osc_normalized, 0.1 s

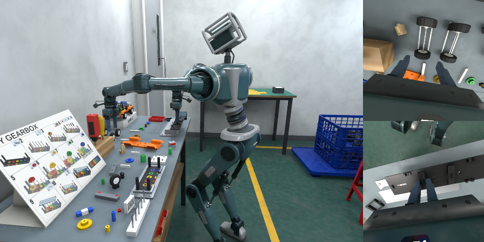R 332 87 881, -1 0 -100, -51 86 1, 15. L 519 469 885, 0 1 -100, 43 -90 0, 68. Base. Camera -613 1260 1298, 59 -76 -27, -79 -61 -1

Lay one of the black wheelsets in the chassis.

[0.000, 0.000, 0.000, 0.000, 0.000, 0.000, 0.99, 0.007, 0.004, -0.022, 0.000, 0.006, 0.025, -0.23, 0.000, 0.000, 0.000]
